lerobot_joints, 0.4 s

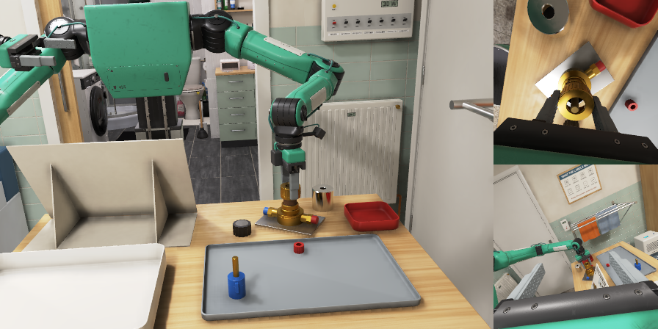R joints 41 39 -19 112 -66 60 -24, 560 -124 472, 13 99 -7, 96 -14 -23, 110. L joints 48 57 -58 94 -112 86 131, 582 405 94, 1 0 -100, 99 17 1, 52. Torso joints 770. Base. Camera 1676 221 551, -94 6 -32, 8 100 -4
{"right_j1.pos": 41.2, "right_j2.pos": 38.5, "right_j3.pos": -19.0, "right_j4.pos": 111.9, "right_j5.pos": -66.3, "right_j6.pos": 60.4, "right_j7.pos": -24.4, "right_grip.pos": 100, "left_j1.pos": 47.9, "left_j2.pos": 57.2, "left_j3.pos": -57.7, "left_j4.pos": 93.7, "left_j5.pos": -112.4, "left_j6.pos": 86.1, "left_j7.pos": 130.8, "left_grip.pos": 47, "t1.pos": 770.1, "forward.pos": 0.0, "left.pos": 0.0, "turn_left.pos": 0.0}

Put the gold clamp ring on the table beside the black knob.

{"right_j1.pos": 41.3, "right_j2.pos": 38.5, "right_j3.pos": -19.0, "right_j4.pos": 111.9, "right_j5.pos": -66.3, "right_j6.pos": 60.4, "right_j7.pos": -24.3, "right_grip.pos": 100, "left_j1.pos": 52.1, "left_j2.pos": 58.9, "left_j3.pos": -57.8, "left_j4.pos": 96.5, "left_j5.pos": -109.3, "left_j6.pos": 90.1, "left_j7.pos": 132.0, "left_grip.pos": 38, "t1.pos": 769.3, "forward.pos": 0.0, "left.pos": 0.0, "turn_left.pos": 0.0}
